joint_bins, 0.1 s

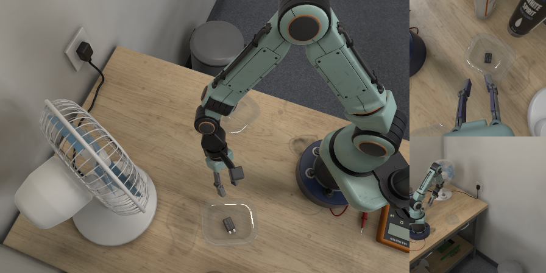R joints 51 37 23 125 -11 36 44, 262 -63 92, -4 46 -89, 94 32 12, 29. Camera 388 108 885, -15 -35 -92, -92 40 -1

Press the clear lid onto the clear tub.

125 124 116 129 137 128 81 80
